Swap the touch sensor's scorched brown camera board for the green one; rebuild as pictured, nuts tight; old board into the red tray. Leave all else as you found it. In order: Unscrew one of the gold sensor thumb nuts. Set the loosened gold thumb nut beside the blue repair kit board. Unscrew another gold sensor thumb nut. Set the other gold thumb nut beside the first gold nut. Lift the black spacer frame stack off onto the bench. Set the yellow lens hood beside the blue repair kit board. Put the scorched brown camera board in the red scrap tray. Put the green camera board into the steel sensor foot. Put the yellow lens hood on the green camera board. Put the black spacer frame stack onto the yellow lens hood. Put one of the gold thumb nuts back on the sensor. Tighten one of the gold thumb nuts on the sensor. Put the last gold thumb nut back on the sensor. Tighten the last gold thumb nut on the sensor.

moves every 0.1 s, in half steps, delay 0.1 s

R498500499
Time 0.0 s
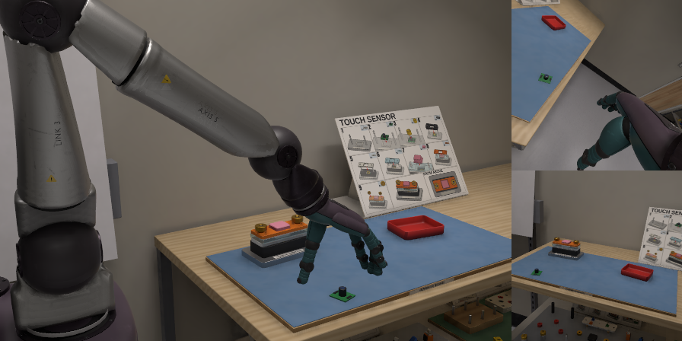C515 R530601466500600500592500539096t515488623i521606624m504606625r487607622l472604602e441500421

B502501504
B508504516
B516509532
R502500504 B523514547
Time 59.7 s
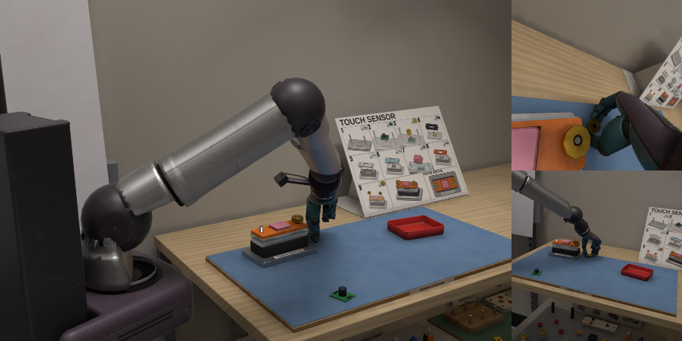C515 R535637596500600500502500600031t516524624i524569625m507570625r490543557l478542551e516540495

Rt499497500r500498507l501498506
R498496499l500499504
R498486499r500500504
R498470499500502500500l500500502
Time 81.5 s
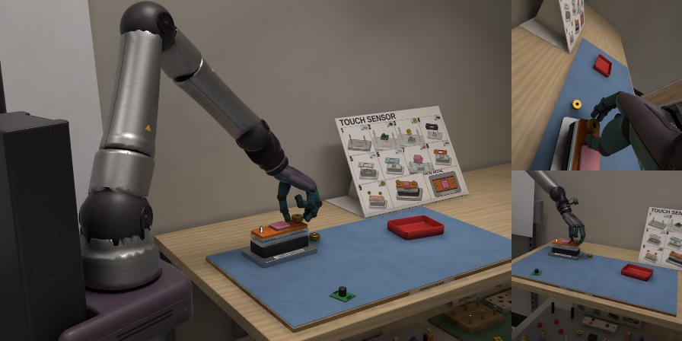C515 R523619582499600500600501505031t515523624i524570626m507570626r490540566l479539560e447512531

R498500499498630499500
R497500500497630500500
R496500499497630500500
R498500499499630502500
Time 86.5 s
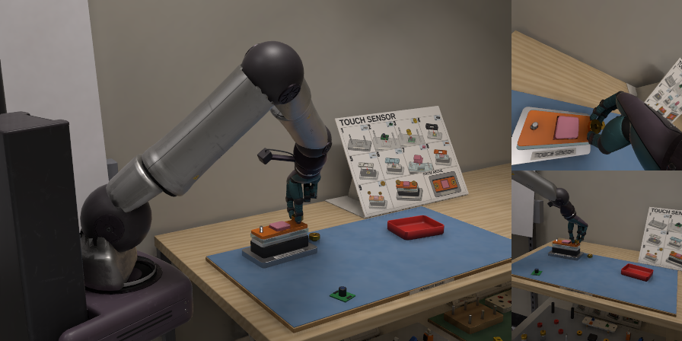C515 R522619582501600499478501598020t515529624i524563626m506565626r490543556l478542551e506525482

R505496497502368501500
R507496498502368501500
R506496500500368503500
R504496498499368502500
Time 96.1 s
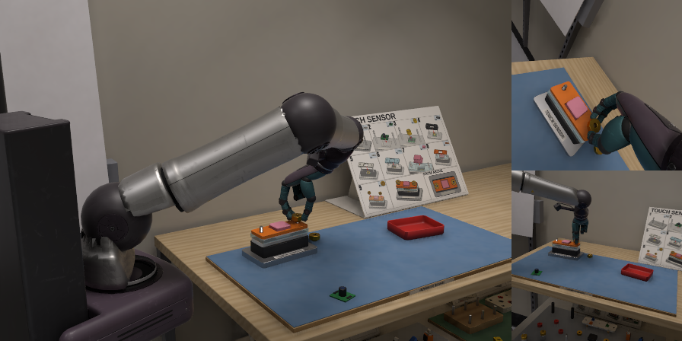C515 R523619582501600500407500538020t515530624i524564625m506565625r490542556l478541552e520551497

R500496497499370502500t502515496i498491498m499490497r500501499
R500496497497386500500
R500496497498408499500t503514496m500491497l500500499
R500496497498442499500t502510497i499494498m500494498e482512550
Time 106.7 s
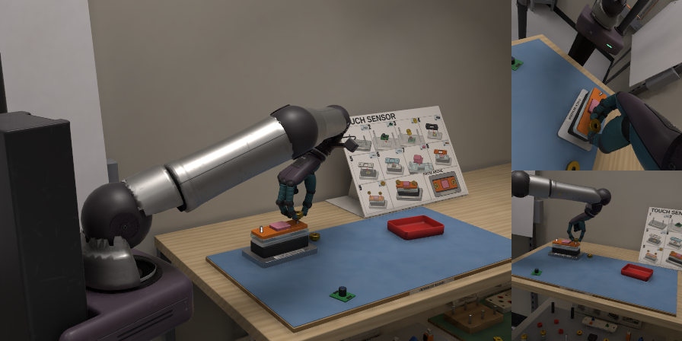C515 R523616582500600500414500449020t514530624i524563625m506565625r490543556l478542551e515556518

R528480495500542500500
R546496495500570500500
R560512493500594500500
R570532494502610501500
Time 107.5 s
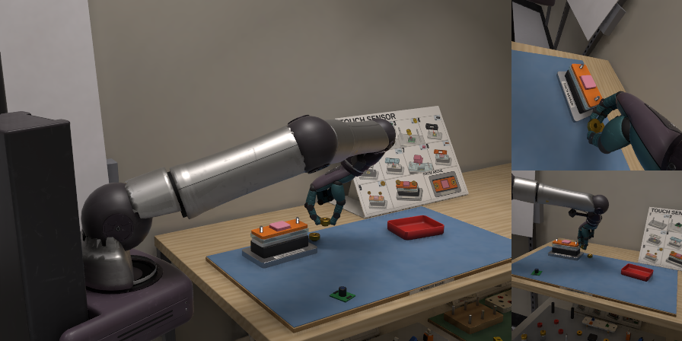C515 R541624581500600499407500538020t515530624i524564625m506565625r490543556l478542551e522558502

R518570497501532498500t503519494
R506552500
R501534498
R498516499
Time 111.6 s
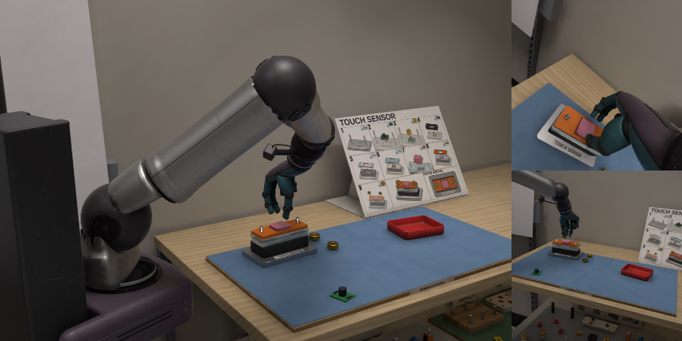C515 R512614575500600500445500584031t515524624i524570625m506570626r490540566l479539559e510530475

Rt499499500i499502501
Rt499491502i499511503m500506501r500499505l500499502
Rt499479501i498520502m500518501r499502525l501497515
Rt500470499i498529499m499527501r497527550l499509538
Rt501473497i498526496m498528499r498561549l494542547
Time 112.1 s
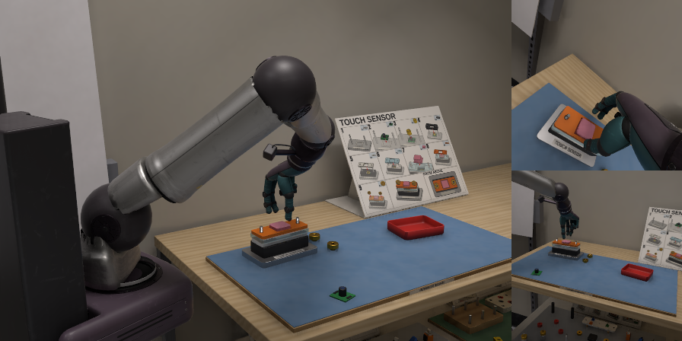C515 R512614575500600500445500584057t514510626i523585628m506581627r489538582l480536568e510530475

Rm498520498r499561530l491562529
Rt500492498r500537507l494552507
Rr500516498l499527495
Rr500508498l501510496
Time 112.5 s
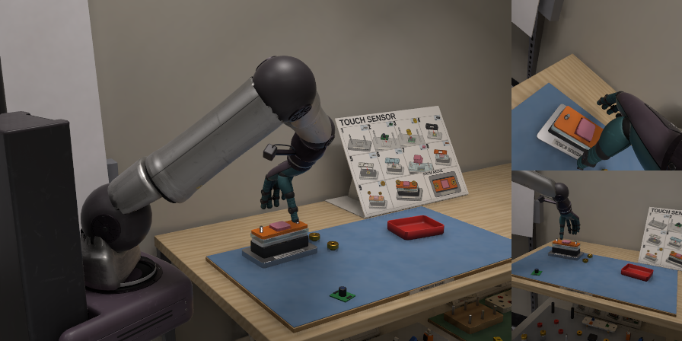C515 R512614575500600500445500584096t515488623i521606624m504605625r488600623l472596606e510530475

Rr500506499l500506497
hold
R498500499t500510501i500492501m500494500r500493500l500496502
R498510499i500490501m500487500r500488500l500491505
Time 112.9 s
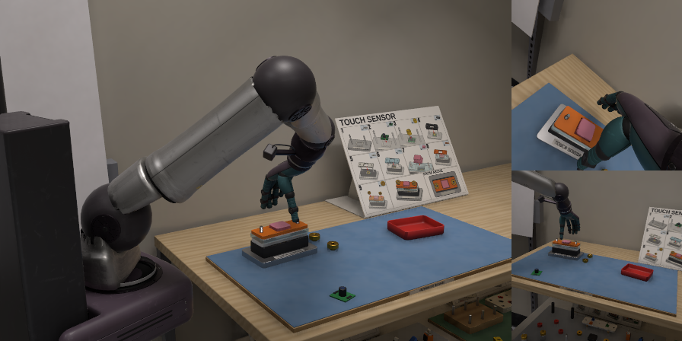C515 R512614575500600500445500584096t515489623i521604624m504605625r488605622l472603603e510530475

R497522497t500509501i500491501r500488500
R497544497t500506500i500493500m500495500r500495500l500497501
R498560499t500505501i500496501r500497500l500499500
R498566499t500515501i500492501m500498500
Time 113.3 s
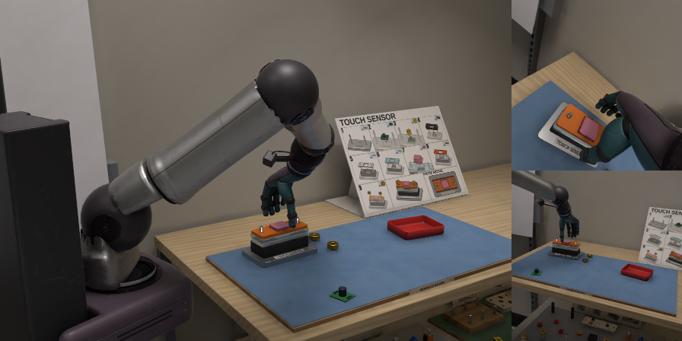C515 R512620575500600500445500583079t515500624i521593625m504595625r488594622l473592608e512533476

R498562499t500501500i500499500m500498500
R497548497500500500500
R498534499
R498518499
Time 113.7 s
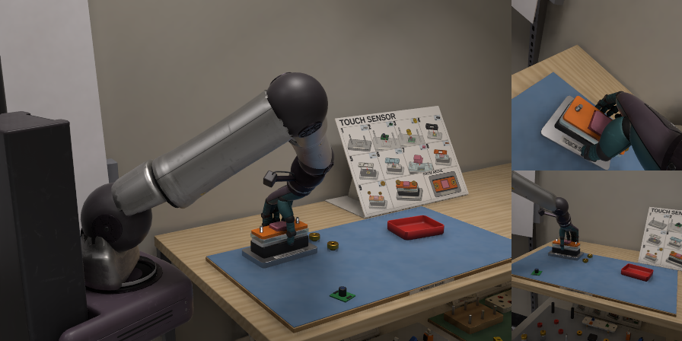C515 R512629575500600500445500583074t515503624i521592625m504593625r488593622l473590609e514536477

hold
hold
hold
Rt501509500i500492500m500493500
Rt503518500i500488500m499491500
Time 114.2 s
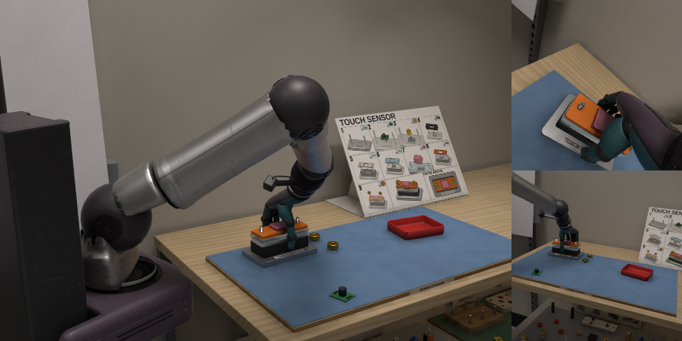C515 R512631575500600500445500584076t515502624i521592625m504593625r488593622l473590609e515538478

Ri501490501m499492501
Ri500492501m500493501
Rt501512500i500493501m500493501
Rt502515499i500491500m500492500
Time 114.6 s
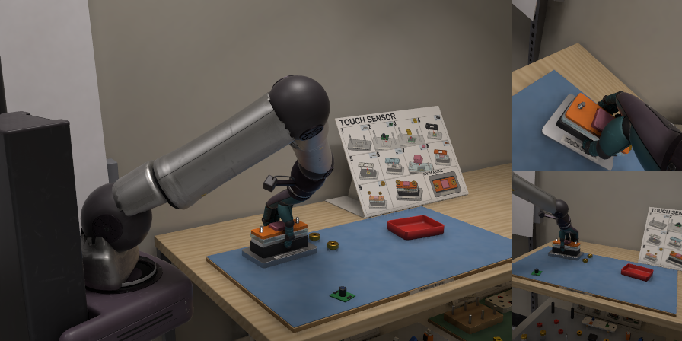C515 R512631575500600500445500584054t517513625i522582626m504583626r488593622l473590609e515538478

Rm500492500
Rm500491500
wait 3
R498492499
R498480499
R498458499
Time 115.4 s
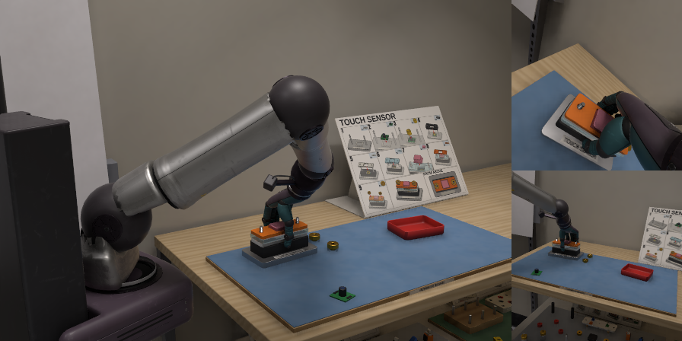C515 R512630575500600500445500583053t518513625i522582626m503582628r488593622l473591609e515538477

R498438499
R498420499
R498412499
R498414496
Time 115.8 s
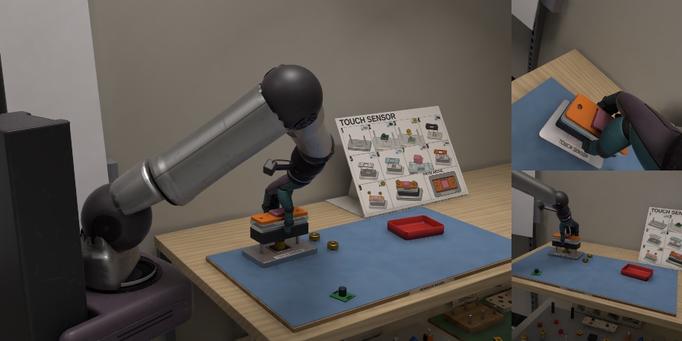C515 R512620575500600500445500583053t518513625i522582626m503582628r488593622l473591609e512533476

R501424490
R509446476
R517470462
R525498442
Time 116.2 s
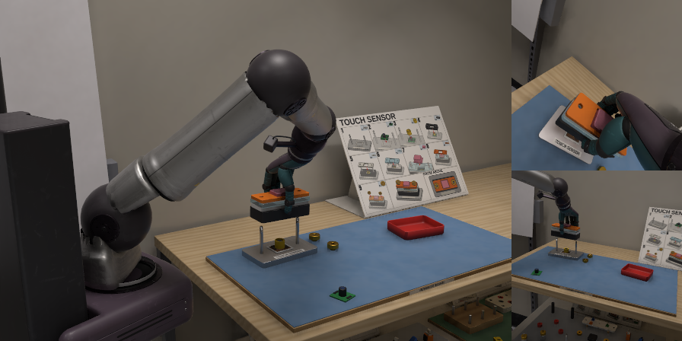C515 R513609573500600500445500584053t519513625i522582626m503581628r488593622l473591609e507528473

R529520431
R533538423
R533550423
R532560428
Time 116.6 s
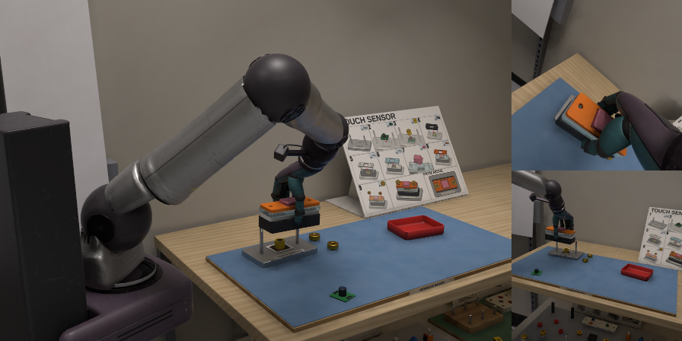C515 R518612561500600500445500584053t519513625i522582626m503581628r488593622l473591608e507528465

R530566434
R524568444
R519566453
R511558468
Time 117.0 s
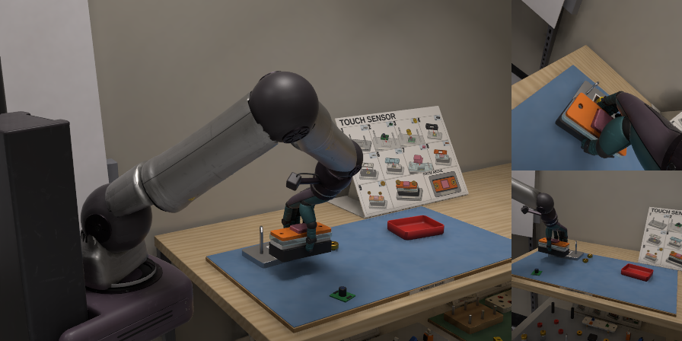C515 R523624550500600500445500584053t519513625i522582626m503581628r488593622l473591608e509534457

R505550481
R501536490
R498524496
R498512499
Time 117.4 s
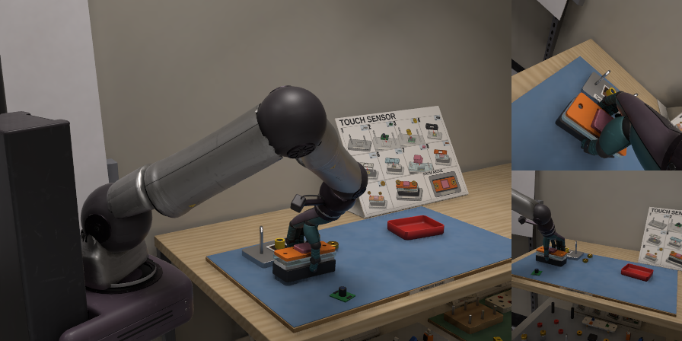C515 R525633547500600500445500584053t519513625i522582626m503581628r488593622l473591608e511539455

hold
hold
R497502500t500512499i500494500m500494499l500501500
Rt500504500i500498500m500498500
Rt500499500i500501500m500501500r500501500
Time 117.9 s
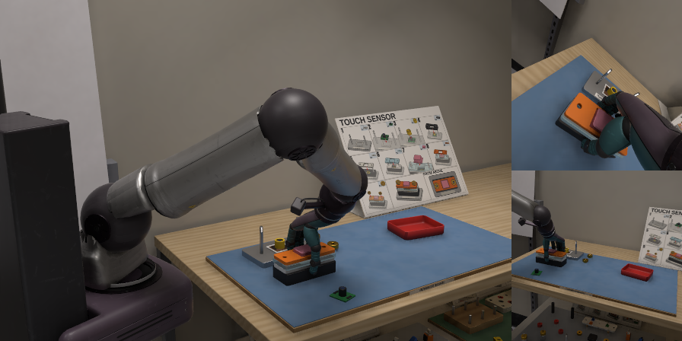C515 R525634547500600500445500583053t519513625i522582626m503581628r488593622l473592608e512540455

R498498499t500497500i500504500m500504500r500504500l500502499
R498490499t500496500i500506500m500506500r500506500l500504498
R498476499t498488499i500512499m500514498r500509500l500507497e492494494
R498454499t497491499i499507499m501510498r500504500l500503499
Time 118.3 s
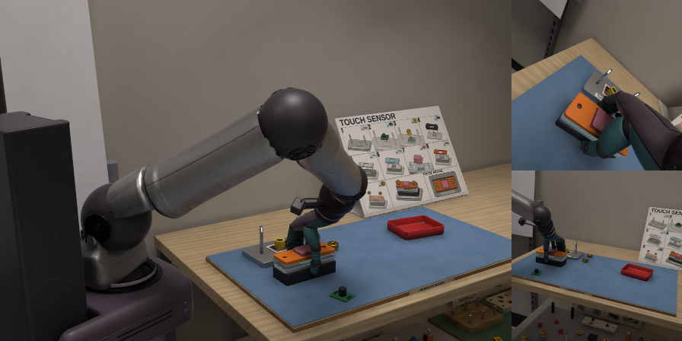C515 R525634547500600500445500583060t519510625i522585627m503584628r488597622l473594607e512540456

R497436500t497494499m501505498r500498500l500498501
R491430514500492500500r500493500
R483432533500482500500t498500500r500493500
R470440561500466500500
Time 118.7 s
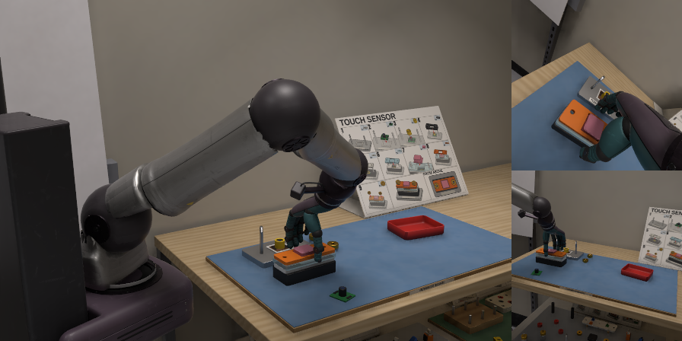C515 R524625548500600500444500583076t516501624i521592626m504593626r488598622l472595607e509536455

R460448582500454500500
R454458595500448500500
R454468595500448500500
R459480583500452500500
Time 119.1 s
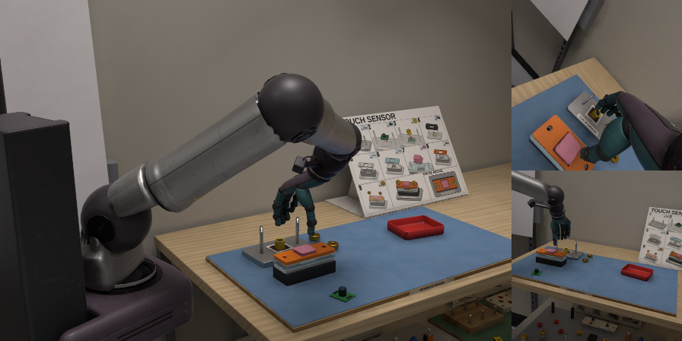C515 R518615562500600500424500564076t515501624i521592626m504593625r488593622l472594607e514537471

R465490570500460500500
R474498549500472500500
R484504531500482500500
R491504514
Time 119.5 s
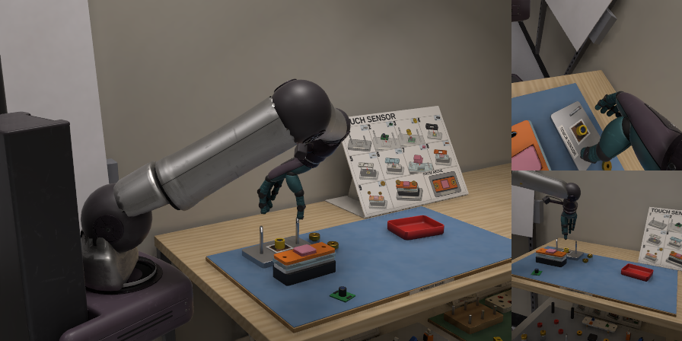C515 R513613573500600500412500547076t515501624i521592626m504593625r488593622l472594607e516540481

hold
R497500500
hold
hold
Ri500501500m500498500
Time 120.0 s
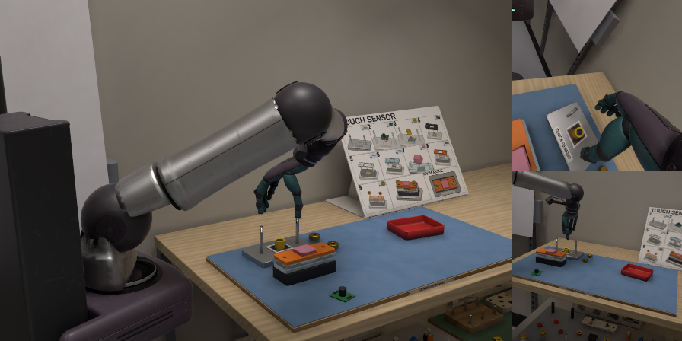C515 R512614575500600500410500544076t515501624i521592626m504593625r488593622l472594607e517541484

Rt500497500i498504500m500486497r500492499l500498501
Rt500492500i496509500m500467484r500467490l502482503
Rt500488499i495511498m501455461r502450467l506454492
Rt500490498i496509498m502468457r502458450l507446466
Rm502484470l504465451
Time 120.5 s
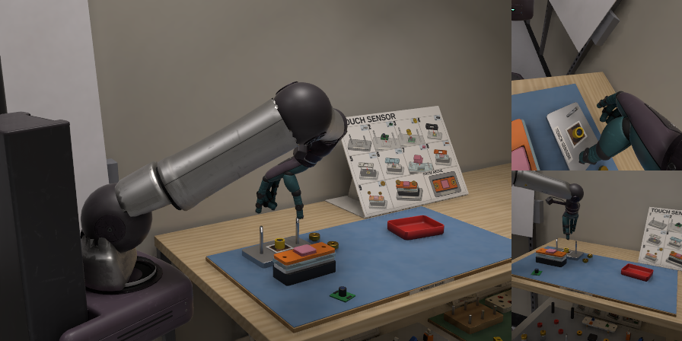C515 R512614575500600500410500544072t515494624i517602625m504559609r488561611l475573610e517541484

Rl501490464
Rm500498493r500500496l500502482
Rr500500498l500502496
Rr500500498l500501497
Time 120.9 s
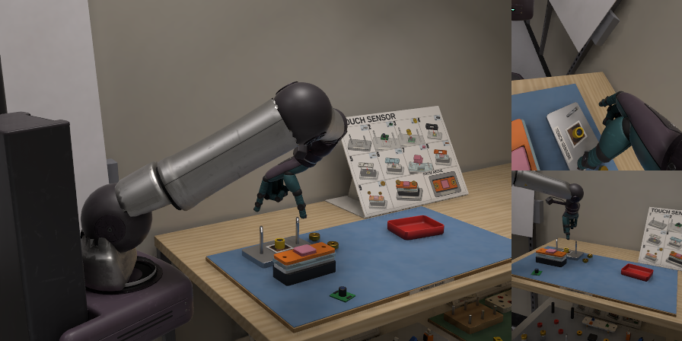C515 R512614575500600500410500544071t515488623i515606624m506543576r490540570l478539562e517541484

Rm500500499l500500498
Rr500500498
R498502499t500516502i499491502r500500497
R498508499t500518502i499488502
R498514499t500516501i500487501
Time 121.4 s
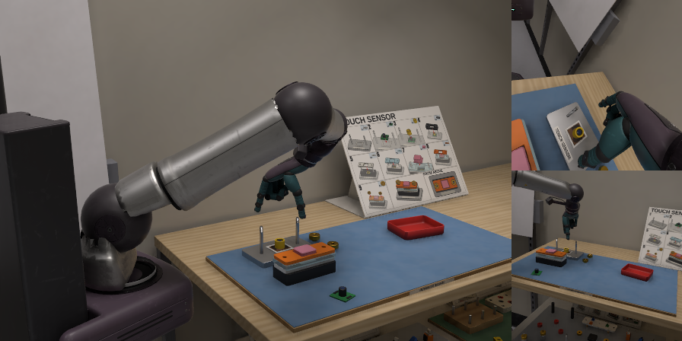C515 R512614575500600500410500544056t515500624i515598626m506543574r490540566l478539559e517541484

R498518499t500512500i500489500
R497520497t500513500i500490500
R497520497t500515500i500489500
R498520499i500489500
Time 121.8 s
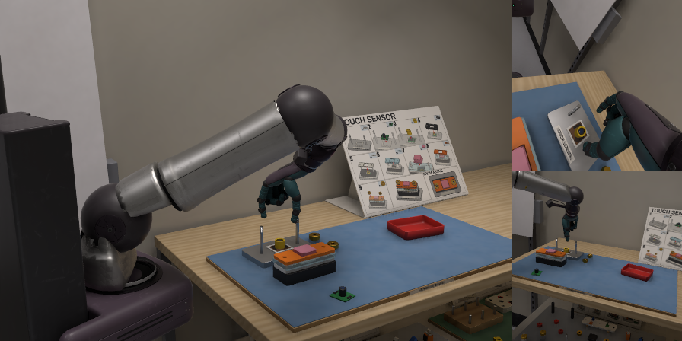C515 R512617575500600500410500544036t515513625i515586626m506543574r490540566l478539559e518542484

R498520499t500502500i500489500
R498520499t500501500i500495500
R498520499t500501500i500494500
R498520499t500499500i500498500
